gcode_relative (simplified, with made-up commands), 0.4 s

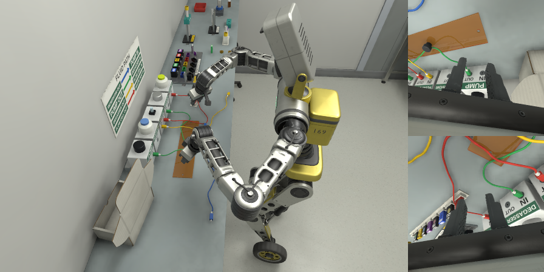R 501 -147 126, 33 -27 -90, 64 77 0, 32. L 434 243 155, 39 -16 -91, 38 93 0, 32. Base. Camera 168 928 1047, 18 -66 -72, -97 -24 -3

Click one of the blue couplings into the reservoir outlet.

T1 G91 G1 X-37.3 Y-60.6 Z-0.7 A0.0 B-0.1 C-15.7 S31.7
T2 G91 G1 X0.2 Y-88.8 Z-11.2 A0.1 B0.0 C-15.6 S31.7
